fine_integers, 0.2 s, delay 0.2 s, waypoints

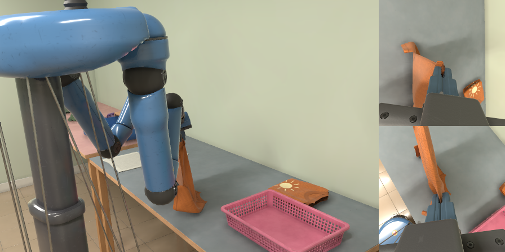R 445 28 334, 54 38 -75, 76 -61 24, 4. L 595 270 337, 52 -5 -85, 70 -55 46, 4. Base. Camera -578 -999 759, 70 67 -25, 68 -73 -6
44508,2792,33441,-25225,-13484,-10732,408,59469,26975,33718,24398,12976,6528,424,0,0,0

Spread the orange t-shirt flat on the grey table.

44433,2789,33601,-25185,-13240,-10820,0,59610,26867,33745,24507,12866,6576,568,0,0,0
